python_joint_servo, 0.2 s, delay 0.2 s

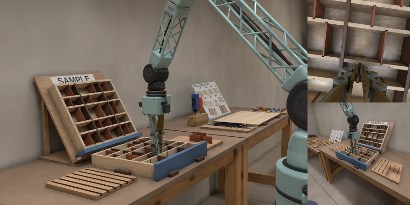R joints 15 41 110 0 29 -16, 732 -192 73, 0 0 -100, 2 -100 0, 16. Torso joints 149. Camera -177 1108 477, 58 -81 -12, -82 -58 -2
arm.servo_j([0.266, 0.712, 1.917, -0.005, 0.514, -0.283])
arm.gripper.move(0.016)
torso.move(0.149)

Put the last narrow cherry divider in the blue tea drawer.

arm.servo_j([0.299, 0.680, 1.895, -0.004, 0.569, -0.316])
